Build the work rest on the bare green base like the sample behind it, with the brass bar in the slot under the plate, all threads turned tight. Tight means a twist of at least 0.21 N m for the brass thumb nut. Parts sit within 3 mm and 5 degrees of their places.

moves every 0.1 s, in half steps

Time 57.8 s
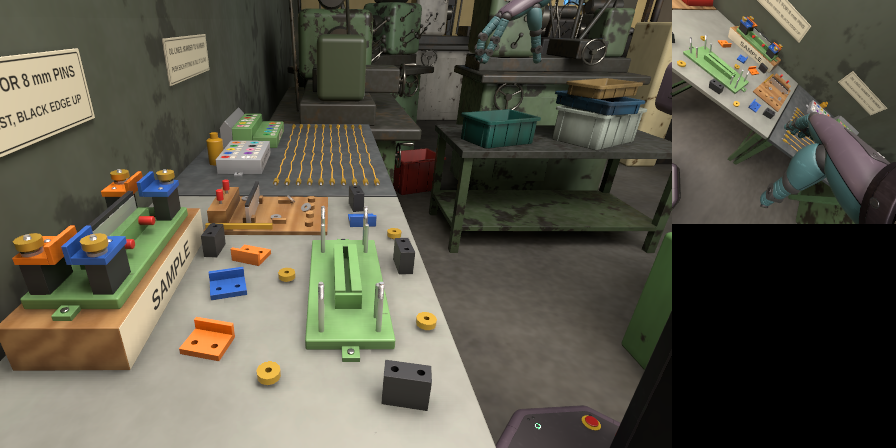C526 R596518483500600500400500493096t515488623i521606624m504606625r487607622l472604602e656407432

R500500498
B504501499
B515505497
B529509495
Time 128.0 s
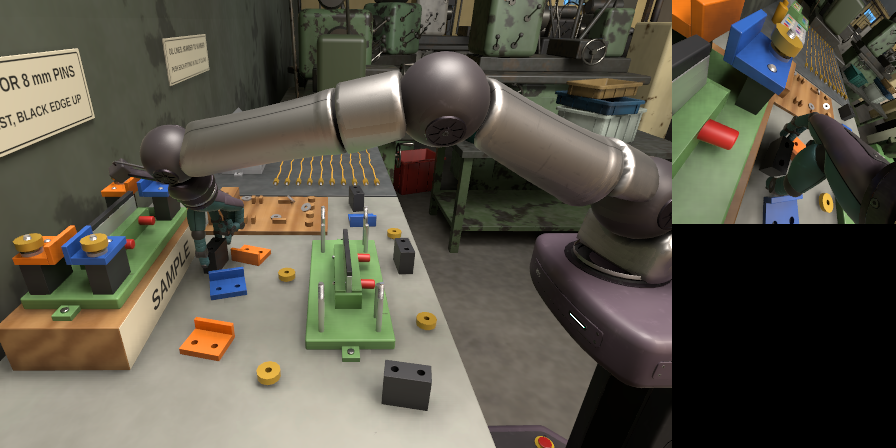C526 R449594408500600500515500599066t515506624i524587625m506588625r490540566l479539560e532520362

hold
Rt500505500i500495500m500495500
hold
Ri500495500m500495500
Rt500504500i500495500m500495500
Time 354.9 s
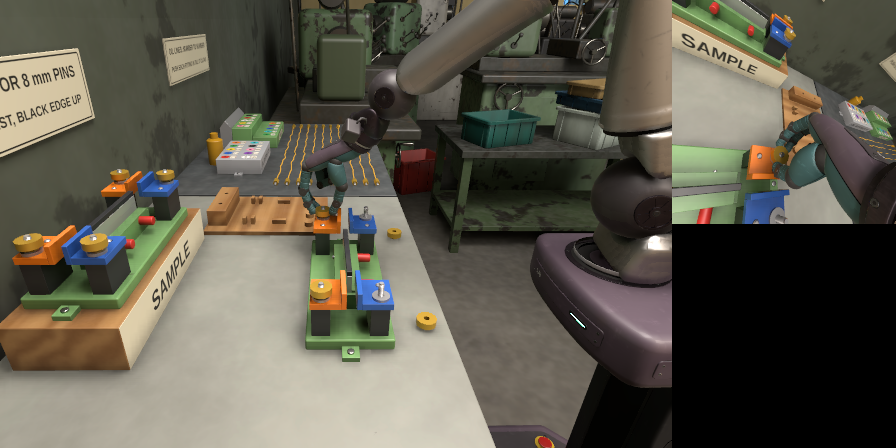C526 R498579422500600499411501545022t515529624i524565625m506565625r490543556l478542551e586472385

R502500498502568500500
R502500498502576500500
R500498498502584500500e454526406
R500498498502592498500
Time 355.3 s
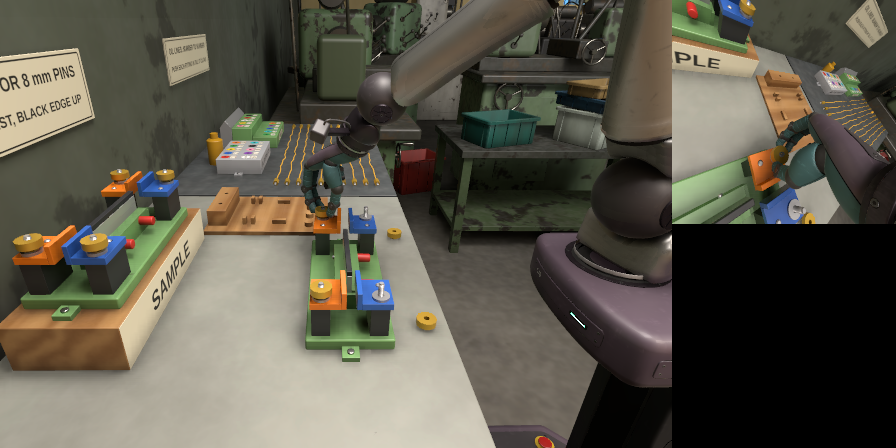C526 R498579422500600498435501576022t515529624i524566625m506565625r490543556l478542551e581474371

R500498498502612498500
R500498498502632498500
R500498498504646499500
R500498498502652498500
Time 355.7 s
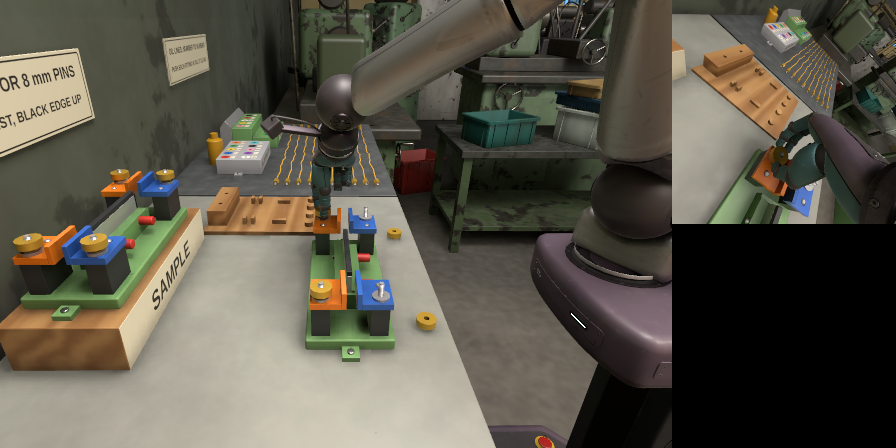C526 R498579422499600499498501600022t516528624i524565625m506564625r490543556l478542551e568483357

R500498498502654498500
R500498498500644498500
R500498498500602498500
hold
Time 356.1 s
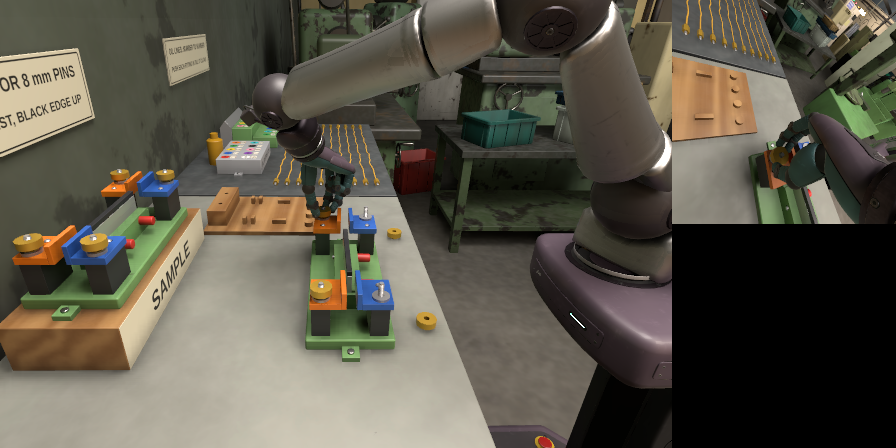C526 R497579422499600501569500573022t514528624i524565625m506565625r490543556l478542551e551497355

hold
hold
R502500498498504500500
hold
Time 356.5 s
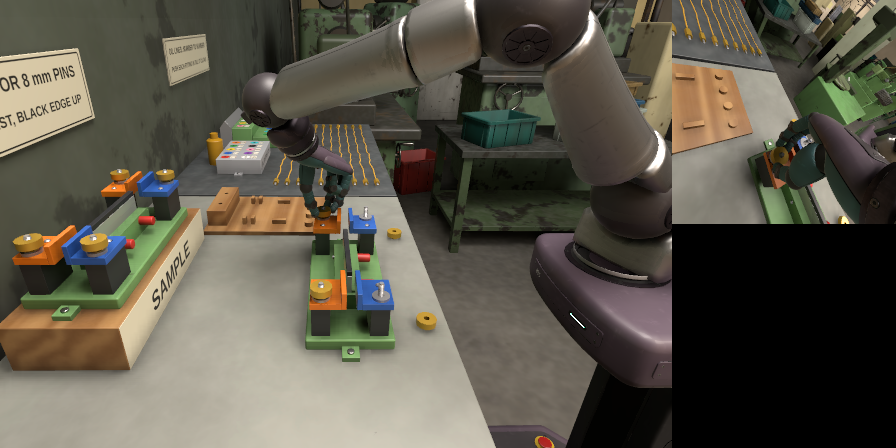C526 R497579422500600500575500566022t514528624i524565625m507565625r490543556l478542551e549499356

hold
R502498498m500495499
R502496498t503506499i499496499m500498499
R502494498500492500500t500499500i500501500m500501500
R502492500500452500500t500497500i500502500m500502500e540464492
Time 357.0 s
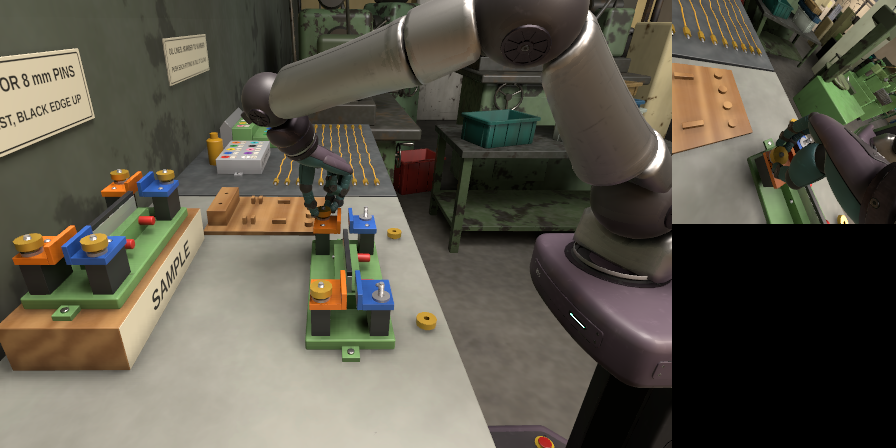C526 R497579422500600500575500566023t514528624i524566626m507565625r490543556l478542551e549499356

R502490500500404500500t500496500i500503500m500504500
R504492501500368500500
R504496499500350500500t500499500i500502500
R502502498500342500500t500499500i500502500r500498502l500499502
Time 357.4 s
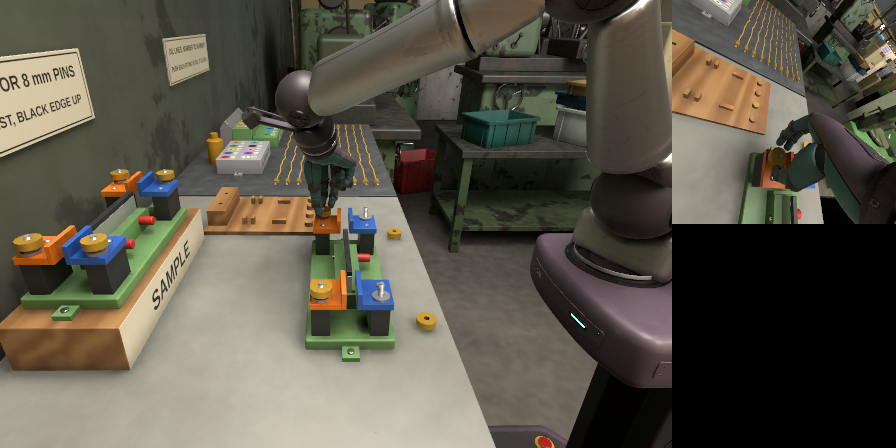C526 R498578422500600500524500597030t514524624i524569626m507569625r490543556l478542551e563487355

R503506496500342500500t501499500m500501500r500497504l500499503
R502508498502360502500r500498506l501497504
R504510499502382502500l501499505
R502510498502398502500r500500503
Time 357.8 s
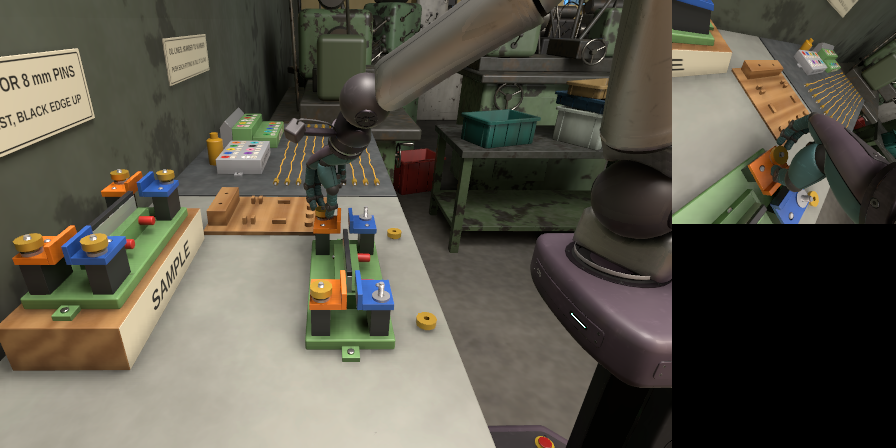C526 R498579422501600499447501585031t515524624i524570626m507570625r490540561l479539555e578476367

R502506500502420502500r500500502l500500503
R502500502502448502500r500500502
R504498503t499499501r500500502l500500502
Rr500500502
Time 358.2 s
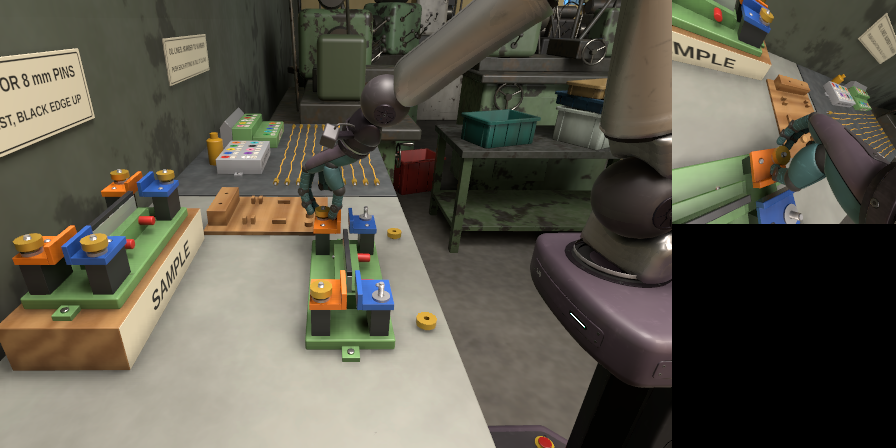C526 R497580422500600500421500561030t516525624i524570626m507570625r490540564l478539558e583473378

Rr500500502
hold
Rt498497500
Rt498504500i500495500m499496500
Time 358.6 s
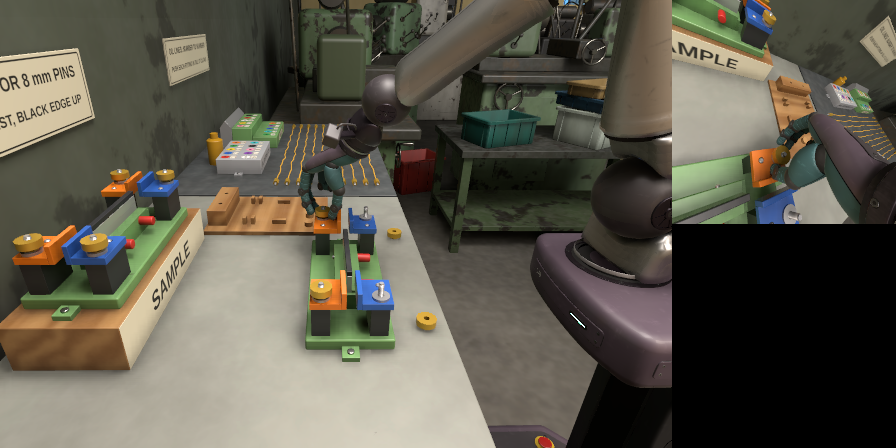C526 R498580422500600500420500560030t516525624i524570626m507570625r490540566l478539559e583473378

Rt499505500i500494500
Rm500496500
Rt500502500i499499500m500501500
Rt501511497i498493498m500495498r500500499
Rt502524492i498487496m499489496r500500497l501500498
Rt504534485i497481493m499483493
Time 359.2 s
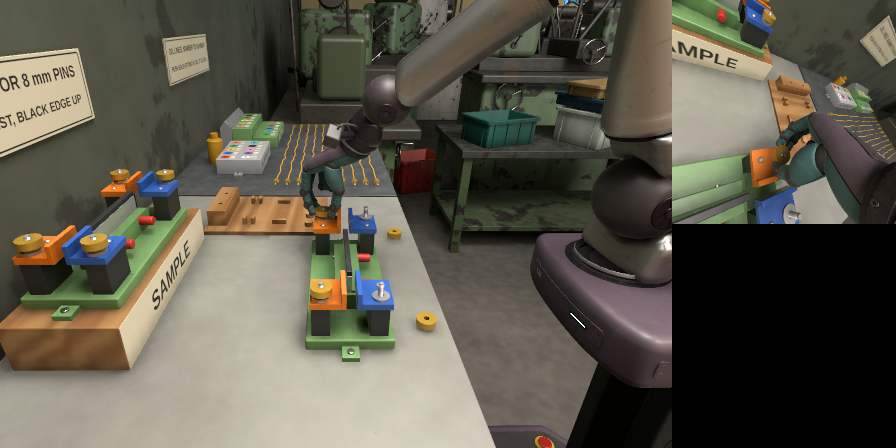C526 R498580422501600500420500560022t515530624i524566626m506567625r490540565l479539559e583473378

Rr500500497l501500497
Ri497481493r500500497
Rm500485494l501500498
R502498502500504502500r500500497l500500498
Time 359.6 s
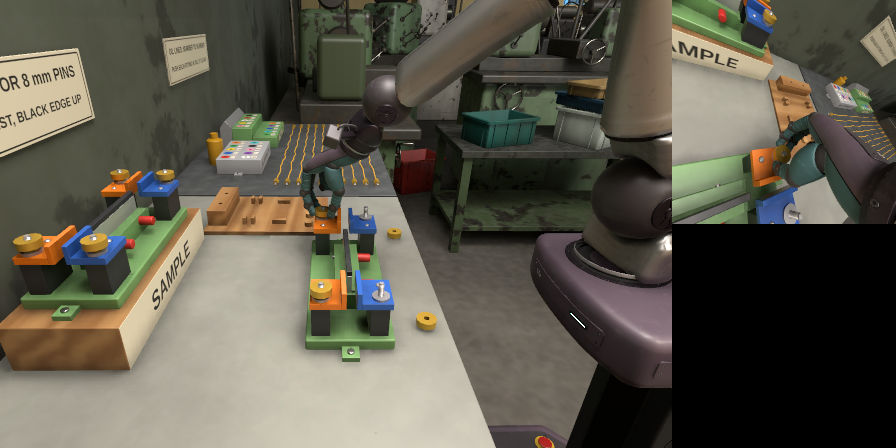C526 R498581422500600500420500560020t515531624i524566625m505566625r490540561l479539556e583473378

R502498502500524500500t504532486l500500498
R502500502500550500500
R502500502500572500500r500501497l500501498
R502498502500588500500
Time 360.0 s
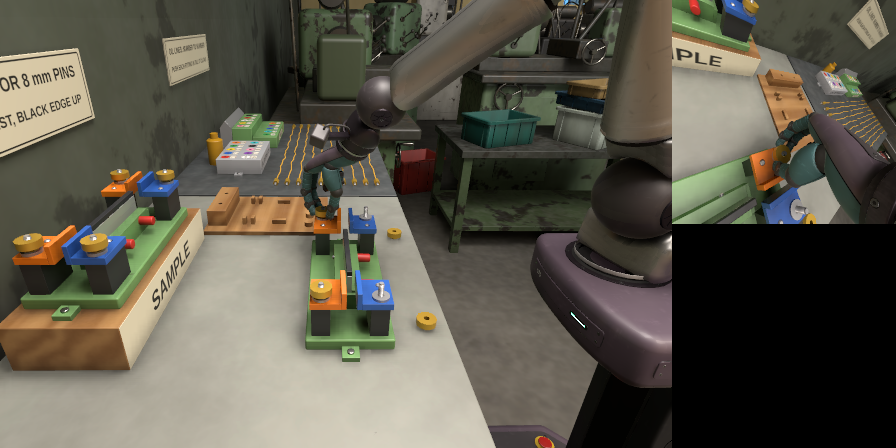C526 R498581422500600499434501576020t515531624i524565625m505566625r490540559l479540554e580474371

R502498502502600500500e441544412
R504498503502604500500r500501499l500501498
R504500501502600500500
R504500501502590500500
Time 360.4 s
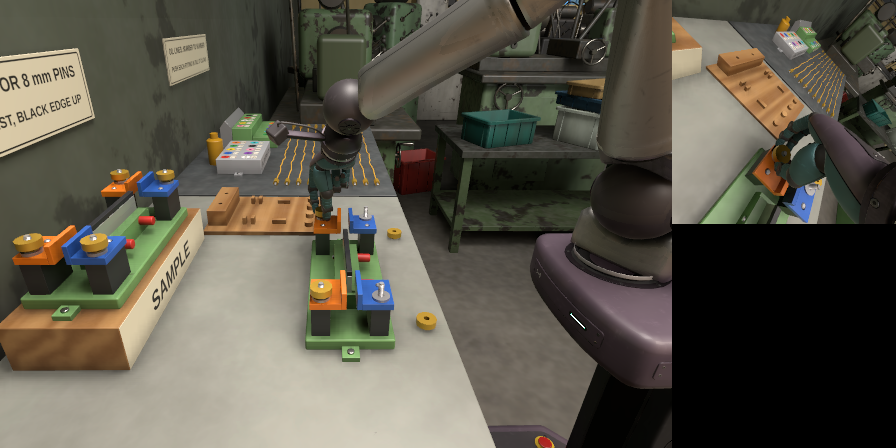C526 R497581422500600500483500599019t511531624i525565625m505566625r490542557l478541551e570481358

R504500503500580500500t509532486r499501499
R506500503500572500500
R506500503498564498500
R506500501498546498500t513532486m500484493
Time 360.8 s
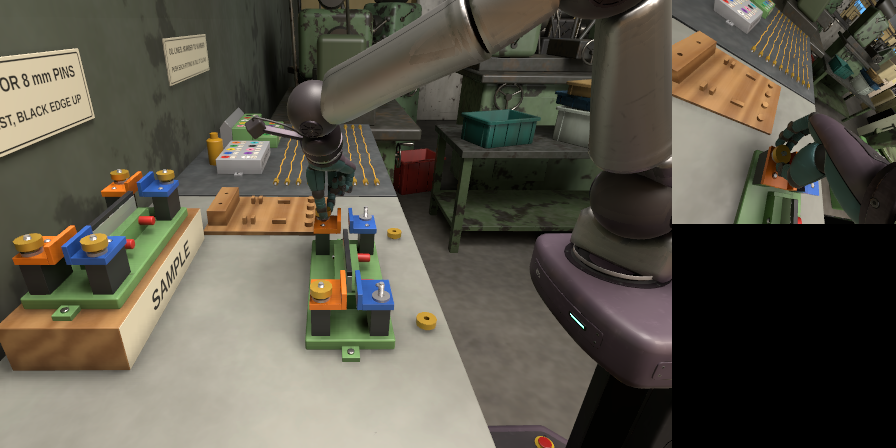C526 R497581422499600501525500597018t509532623i525564625m506566625r490542556l478541551e561488354

R506500501498528498500
hold
Rt515532486i496482494m499483493r500501500
hold
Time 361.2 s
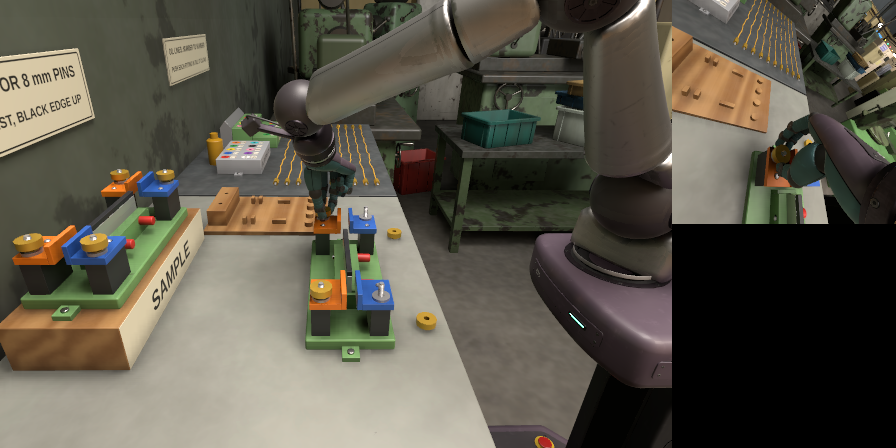C526 R497581422500600500536500593018t509532623i525564625m507566625r490542556l478541551e559491353

Rt516533485
Rt511522492i497488496m499489496
Rt502505499i499497499m500497499
Rt499499500i500501500m500501500
